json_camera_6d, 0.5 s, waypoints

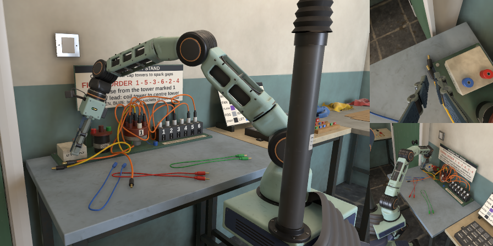R -372 86 978, -37 93 3, -45 -21 87, 17. Base. Camera 387, 2 -97 -23
{"arm": {"position": [-0.372, 0.086, 0.978], "rotation": [-0.813, -0.309, -0.494, -0.449, -0.209, 0.869], "gripper": 0.017}, "base": [0.000, 0.000, 0.000]}

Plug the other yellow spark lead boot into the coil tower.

{"arm": {"position": [-0.422, 0.110, 0.961], "rotation": [-0.809, -0.317, -0.496, -0.449, -0.212, 0.868], "gripper": 0.017}, "base": [0.000, 0.000, 0.000]}
